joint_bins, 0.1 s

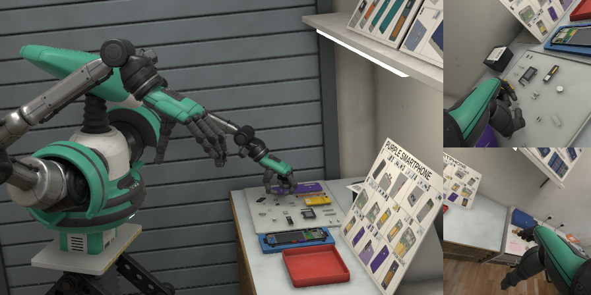R joints 20 118 20 94 -65 83 -167, 414 -413 1301, 0 0 -100, 100 0 0, 96, tips 15 -12 123, 21 106 124, 4 106 125, -13 107 122, -28 104 102. L joints 47 111 -67 114 91 -24 7, 397 487 895, 1 -1 -100, -100 3 -1, 8, tips 17 -31 106, 18 -64 108, 6 -44 74, -10 -41 66, -21 -39 59. Torso joints 256. Base. Camera 797 -1554 1650, -26 93 -27, 96 25 -9

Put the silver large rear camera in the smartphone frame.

128 128 128 128 128 128 128 255 128 128 128 128 128 128 128 128 128 128 128 128 128 128 128 127 130 125 130 105 128 160 21 128 128 128 128 128 128 128 128 128 128 128 128 128 128 128 128 128 128 128
